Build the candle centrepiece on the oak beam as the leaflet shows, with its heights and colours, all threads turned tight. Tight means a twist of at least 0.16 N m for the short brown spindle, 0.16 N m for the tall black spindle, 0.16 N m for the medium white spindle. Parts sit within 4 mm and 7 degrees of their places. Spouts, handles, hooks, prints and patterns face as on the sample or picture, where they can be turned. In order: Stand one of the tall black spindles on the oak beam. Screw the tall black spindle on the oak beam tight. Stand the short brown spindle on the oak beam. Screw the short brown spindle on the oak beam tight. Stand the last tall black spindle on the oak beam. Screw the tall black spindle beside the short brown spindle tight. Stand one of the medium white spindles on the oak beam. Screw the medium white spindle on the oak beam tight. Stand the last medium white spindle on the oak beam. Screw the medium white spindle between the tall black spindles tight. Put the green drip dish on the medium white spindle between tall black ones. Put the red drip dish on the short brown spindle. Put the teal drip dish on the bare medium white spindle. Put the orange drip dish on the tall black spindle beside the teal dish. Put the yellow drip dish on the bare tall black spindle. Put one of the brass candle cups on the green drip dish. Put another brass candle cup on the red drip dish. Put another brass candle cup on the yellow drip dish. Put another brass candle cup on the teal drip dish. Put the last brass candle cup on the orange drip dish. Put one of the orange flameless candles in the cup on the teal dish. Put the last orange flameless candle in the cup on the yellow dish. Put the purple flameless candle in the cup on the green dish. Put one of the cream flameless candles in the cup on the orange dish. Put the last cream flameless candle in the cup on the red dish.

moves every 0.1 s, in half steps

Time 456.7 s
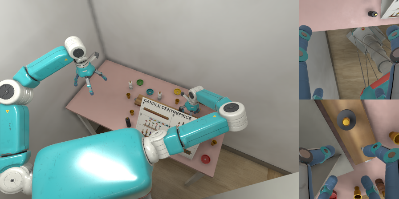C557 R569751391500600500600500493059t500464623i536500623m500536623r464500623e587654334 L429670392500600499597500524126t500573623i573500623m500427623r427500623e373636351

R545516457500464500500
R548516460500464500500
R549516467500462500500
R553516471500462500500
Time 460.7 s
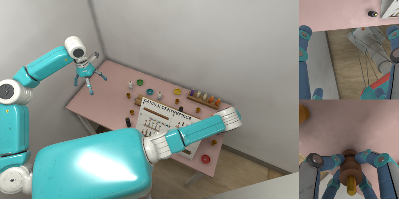C557 R622783373499600500542501591024t500482622i521500623m500519622r484500623e589672340 L429670392500600499597500524126t500573623i573500623m500427623r427500623e373636351

R478424523501478499500
R462422541500470500500
R448434558499466501500
R440452570500466500500
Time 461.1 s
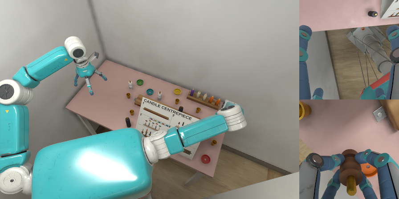C557 R614766382500600500522500598024t500482622i521500623m500519622r484500623e588662337 L429670392500600499597500524126t500573623i573500623m500427623r427500623e373636351

R434468578500466500500
R431480578500466500500
R430488580500464500500
R429492581500464500500
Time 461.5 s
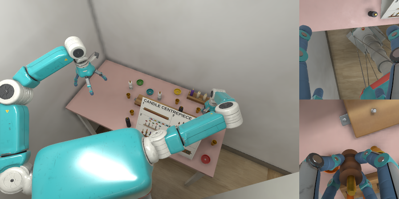C557 R602762397500600500499500600024t500482622i521500623m500519622r484500623e587664342 L429670392500600499597500524126t500573623i573500623m500427623r427500623e373636351

R426494576500466500500
R421496571501466501500e478520551
R416496566501466501500
R411496559500466500500
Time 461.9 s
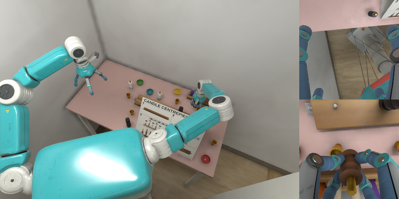C557 R582761415499600500470500595024t500482622i521500623m500519622r484500623e582669353 L429670392500600499597500524126t500573623i573500623m500427623r427500623e373636351

R409498550500466500500
R404496546501466499500
R401496541501466499500
R398496535500466500500
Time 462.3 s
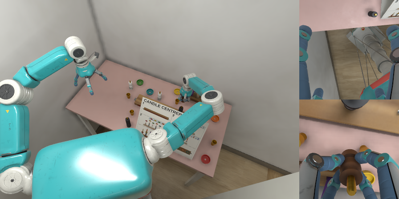C557 R562761426500600500446500584024t500482622i521500623m500519622r484500623e576673363 L429670392500600499597500524126t500573623i573500623m500427623r427500623e373636351

R397498531500466500500
R398498526500466500500e459512547
R396496524501466501500e455506546
R396496521501466501500
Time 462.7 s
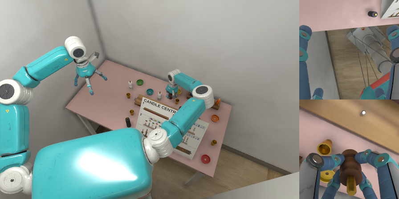C557 R539761433500600500426500568024t500482622i521500623m500519622r484500623e567676373 L429670392500600499597500524126t500573623i573500623m500427623r427500623e373636351

R394496517500466500500
R394496514500466500500m501473484
R395496512500466500500m501473484
R393496509500466500500m501473484
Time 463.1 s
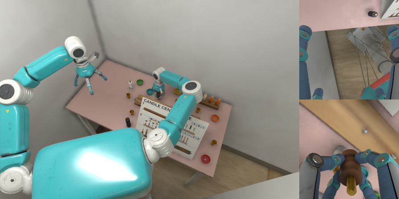C557 R515761436500600500411500546024t500482622i521500623m500519622r484500623e555679382 L429670392500600499597500524126t500573623i573500623m500427623r427500623e373636351

R395496507500466500500m501473484
R397496505501468501500m501473484e432508532
R410496504501472501500m502473484e438504526
R429498501501478499500i471500482m502473484r527500484
